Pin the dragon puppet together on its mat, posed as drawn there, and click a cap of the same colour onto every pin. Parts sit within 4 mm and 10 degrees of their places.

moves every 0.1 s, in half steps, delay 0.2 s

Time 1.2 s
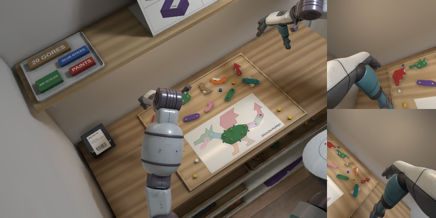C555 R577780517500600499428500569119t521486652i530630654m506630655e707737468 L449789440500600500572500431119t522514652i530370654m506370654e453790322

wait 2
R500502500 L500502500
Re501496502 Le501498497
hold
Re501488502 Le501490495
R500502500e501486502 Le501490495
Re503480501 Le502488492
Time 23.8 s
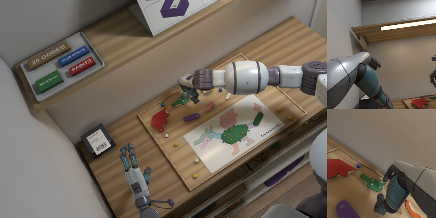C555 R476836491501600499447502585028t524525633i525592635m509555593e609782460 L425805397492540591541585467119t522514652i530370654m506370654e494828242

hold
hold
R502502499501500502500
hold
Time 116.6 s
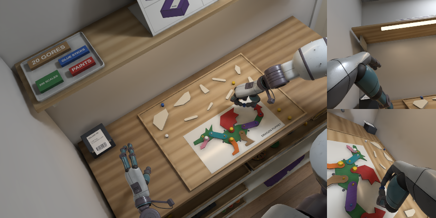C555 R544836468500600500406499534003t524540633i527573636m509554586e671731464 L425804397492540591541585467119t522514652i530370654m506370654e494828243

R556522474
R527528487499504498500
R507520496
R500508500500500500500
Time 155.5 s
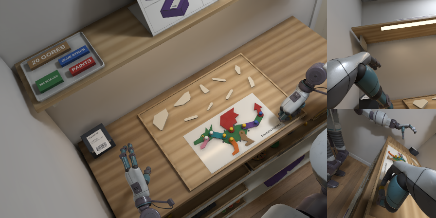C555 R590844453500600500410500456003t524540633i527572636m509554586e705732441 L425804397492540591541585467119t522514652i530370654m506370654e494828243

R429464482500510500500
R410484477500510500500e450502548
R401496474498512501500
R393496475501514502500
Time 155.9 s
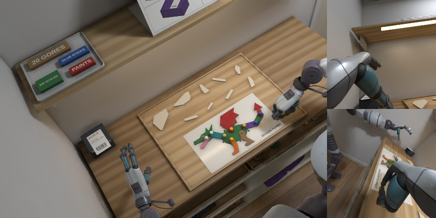C555 R580836450501600500408501461003t524540633i527572636m509554586e703731443 L425804397492540592541585467119t522514652i530370654m506370654e494828243

R395498471501512502500
R401500470499512503500
R402500472499512503500
R403502473501512502500
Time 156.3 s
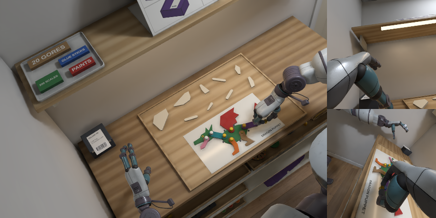C555 R559835445501600500405501469003t524540633i527572636m509554586e688733455 L425805397492540591541585467119t522514652i530370654m506370654e494828243

R410506477501512502500e415512541
R423514480500510500500
R451520487500508500500
R477526493
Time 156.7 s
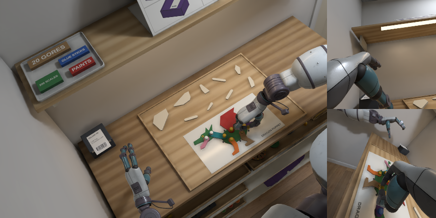C555 R540836439501600500403501477003t524540633i527572636m509554586e669735465 L425804397492540591541585467119t522514652i530370654m506370654e494828243

R495516499
hold
hold
hold
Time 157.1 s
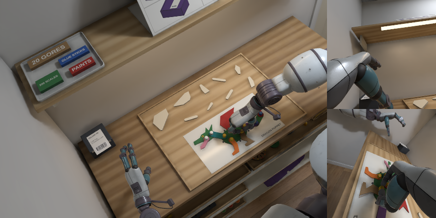C555 R535840438501600500402501480003t524540633i527572636m509554586e661738468 L425804397492540591541585467119t522514652i530370654m506370654e494828243

R501502502
R502504503
R502508503
R501510502
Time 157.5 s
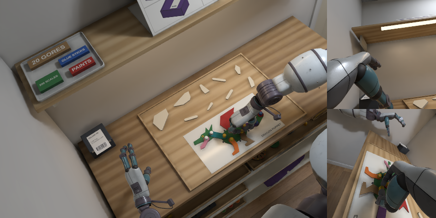C555 R535840438501600500402501480003t524540633i527572636m509554586e661738467 L425804397492540591541585467119t522514652i530370654m506370654e494828243

R500510500
R500510500
hold
hold
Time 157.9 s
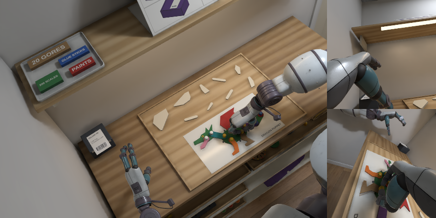C555 R535842438501600500402501480003t524540633i527572636m509554586e661739467 L425804397492540591541585467119t522514652i530370654m506370654e494828243

hold
R500504500
R500506500t500502499
Rt500501500i500499500
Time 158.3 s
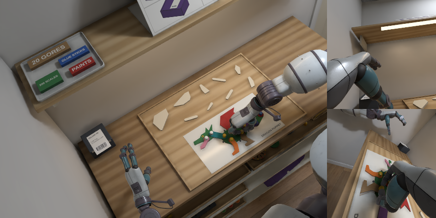C555 R535843438501600500402501480003t524540633i527572636m509554586e661740467 L425804397492540591541585467119t522514652i530370654m506370654e494828243

R500500500t500499500i500501500
hold
Rt500499500i500501500
Rt500499500i500501500
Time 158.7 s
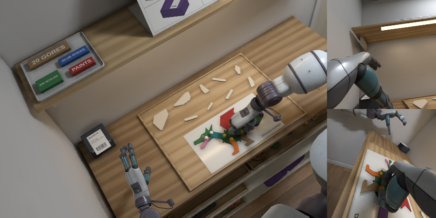C555 R535843438501600500402501480004t524539633i527573636m509554586e661740467 L425804397492540591541585467119t522514652i530370654m506370654e494828243

Rt500497500i499503500
Rt500495500i499504500
Rt500497500i499505500m500500502
R500498500t501500500m500500504
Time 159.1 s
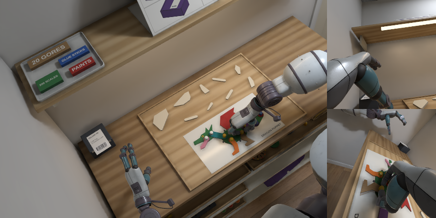C555 R535843438501600500402501480008t524537633i526575636m509554586e661740467 L425804397492540591541585467119t522514652i530370654m506370654e494828243

R500492500t500502500m500500505
R500486500m500500504
R500478500499504503500i500500499
R499470498499508503500m500500502
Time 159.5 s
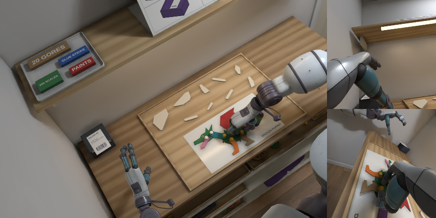C555 R535842438501600500402501480011t524536633i526580636m509554591e661740467 L425804397492540591541585467119t522514652i530370654m506370654e494828243

R489464497501518506500
R477460497501528509500
R464470494500534512500
R450478494500538512500
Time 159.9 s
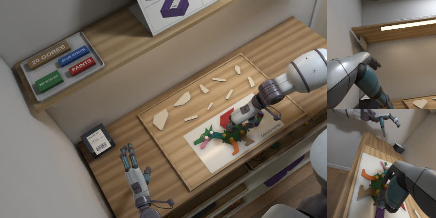C555 R533836438497600500401498489010t524537633i526579635m509554593e664739466 L425804397492540592541585467119t522514652i530370654m506370654e495828243

R442490492500538512500
R439496492503538512500e457550507
R439500492504538514500
R439500492502538515500
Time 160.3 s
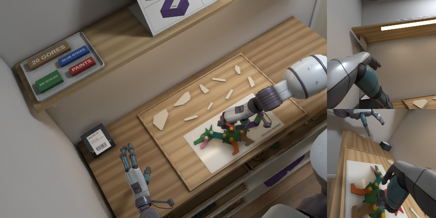C555 R523832437490600501402490516010t524537633i526579635m509554593e661747466 L425804397492540591541585467119t522514652i530370654m506370654e494828243

R441502491501538513500
R441502491503538512500
R444502491503538512500e428562496
R448504491503538512500e427558494
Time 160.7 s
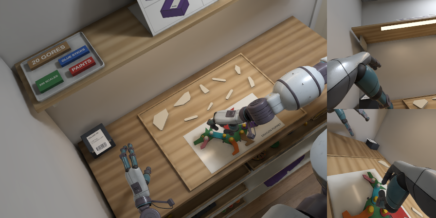C555 R510831435482598506411481542010t524537633i526579635m509554593e650759467 L425804397492540591541585467119t522514652i530370654m506370654e494828243

R455502491503538512500
R465502493502536511500
R475502494502530508500
R484504496503520505500
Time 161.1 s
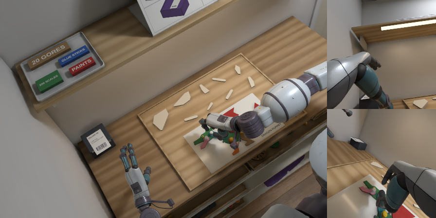C555 R500831434476596512428474564010t524537633i526579635m509554593e636771465 L425804397492540591541585467119t522514652i530370654m506370654e494828243

R491504496502510503500
hold
hold
hold
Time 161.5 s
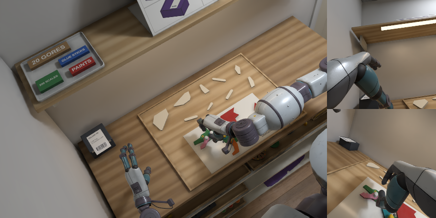C555 R496832433474595516438471573010t524537633i526579635m509554593e629778463 L425804397492540591541585467119t522514652i530370654m506370654e494828243

hold
R500500500i500501501
Rt516508503i499511504m499501507
Rt543527499i500545511m498514538
Rt556548486i502573500m496566561
Rt543563468i508577480m498619532
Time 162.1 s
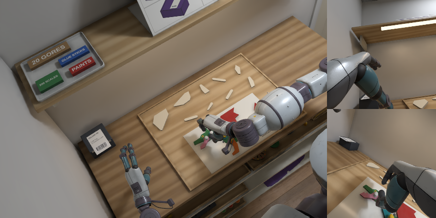C555 R497832433474595516438471572010t528538634i526583637m509554595e629778463 L425804397492540591541585467119t522514652i530370654m506370654e494828243

Rt509564459i511550474m500616489
Rt489545469i509521483
Rt490522481i505505495m501513490
Rt493504498i498487513m500490508
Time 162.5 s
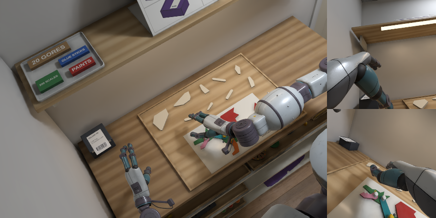C555 R497832433474595516438471572044t589605607i532670626m505667645e629778463 L425804397492540591541585467119t522514652i530370654m506370654e494828243

Rt495483512i489452533m499445525
Rt486464518i488413534m500394502
Rt473450511i494409517m502391456
Rt461447496i500435500m503434445
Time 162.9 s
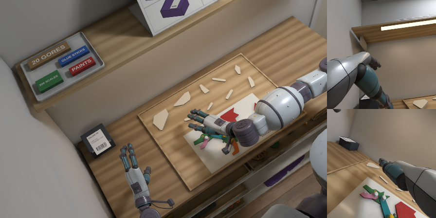C555 R497832433474595516438471572019t574622597i532658638m506664645e629778463 L425804397492540591541585467119t522514652i530370654m506370654e494828243

Rt472466494i502469495
Rt484482496m501496490
Rt494496498m500499493
Rt498498498i501494498m500500494
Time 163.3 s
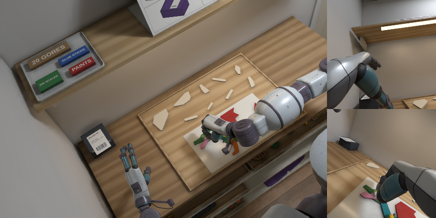C555 R497832433474595516438471572000t538561604i525567656m508555601e629778463 L425804397492540591541585467119t522514652i530370654m506370654e494828243

R500502500t498498499i500496499
R500506500t498499498m500500498
R500508500i500498499
R500508500t499500499
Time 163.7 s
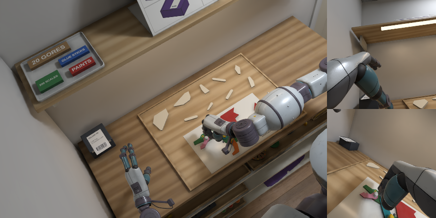C555 R497832433474595516438471572000t532555601i526561654m508554594e629778463 L425804397492540591541585467119t522514652i530370654m506370654e494828243

R500506500i500499500
R500506500i500499500
R500504500i500499500
R500506500i500499500
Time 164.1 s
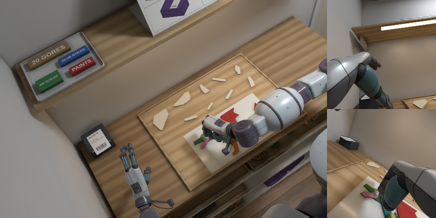C555 R497833433474595516438471572000t530555600i526559653m508554593e629779463 L425804397492540591541585467119t522514652i530370654m506370654e494828243

R500520500i501500500e497502499
R498534501i500499500
R499538503
R501538502
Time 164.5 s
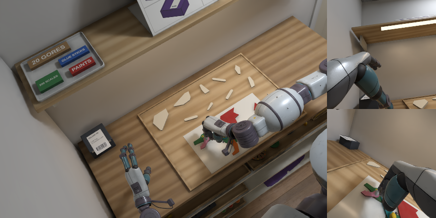C555 R497835433474595516438471573000t530554600i526560654m508554593e629779462 L425804397492540591541585467119t522514652i530370654m506370654e494828243

R503540501
R503534501
R503504501e496496505
R504474502i500498499e497482511
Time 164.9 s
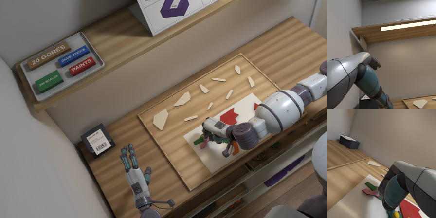C555 R496838433472595517438469572000t530555600i526560654m508554593e629781461 L426804396492540592541585467119t522514652i530370654m506370654e495828243

R514470515e513476511
R525478527e532474507
R532498527i500501501e540480502
R528504523
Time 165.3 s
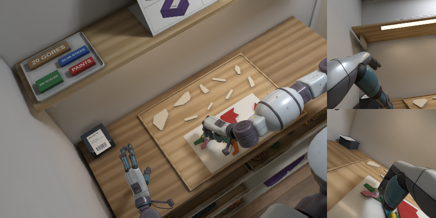C555 R497834435474595516438471573000t530555600i526559653m508554593e630778463 L425805397492540591541585467119t522514652i530370654m506370654e494828243

R514520515i500499500
R504536507i500499500
R499540503
R501538502
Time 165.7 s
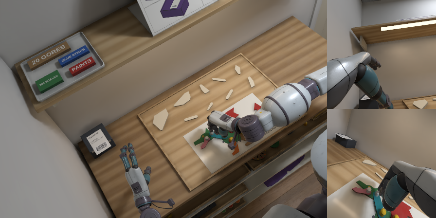C555 R503835439474595516438471572000t530555600i526560654m508554593e637776463 L425804397492540592541585467119t522514652i530370654m506370654e494828243

R503538501i500501500
R503532501
R501504502e494494506
R502474499i500501501e494480510
